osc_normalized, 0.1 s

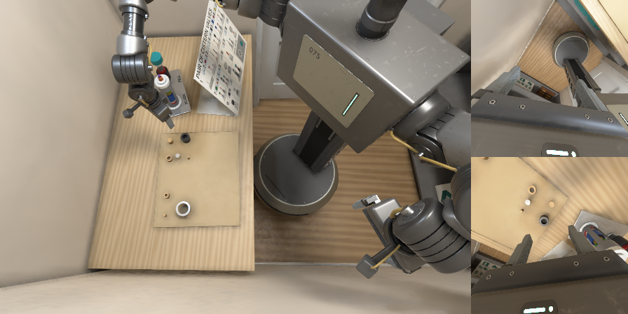R 498 -366 208, 0 0 -100, 18 -98 0, 72. L 304 317 471, -11 0 -99, -23 -97 3, 110. Base. Camera 530 178 1045, -17 -29 -94, -79 62 -5

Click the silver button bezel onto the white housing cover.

[0.071, 0.133, -0.051, 0.000, 0.000, 0.000, -0.31, 0.000, 0.000, 0.000, 0.000, 0.000, 0.000, -1.00, 0.000, 0.000, 0.000]
